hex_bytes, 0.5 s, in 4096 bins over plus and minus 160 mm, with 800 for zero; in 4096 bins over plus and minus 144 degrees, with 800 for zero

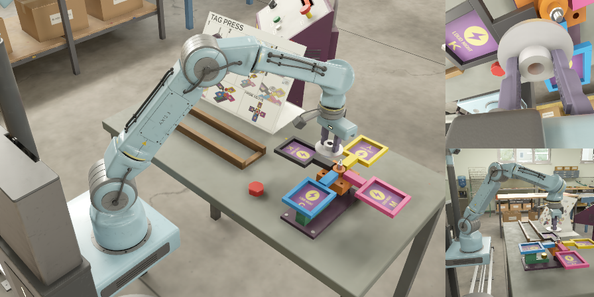R 274 775 1014, 0 100 0, 58 0 -82, 30. Base. Camera 952, 0 62 79, 100 0 0

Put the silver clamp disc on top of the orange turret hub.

8AB9418C68017FF77BB40800800800
